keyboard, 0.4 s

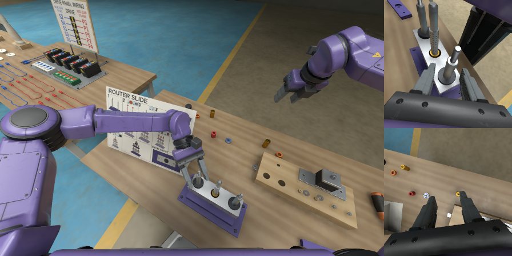R 339 336 424, 2 93 37, 100 1 -8, 47. L 20 493 184, 34 63 -69, -90 1 -44, 51. Base. Head 0 50. Camera 635, 0 77 64, 100 0 0

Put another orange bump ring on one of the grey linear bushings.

R> d21 f41 w12 i4 q15 j1 L> a26 r21 w26 i1 q11 j2
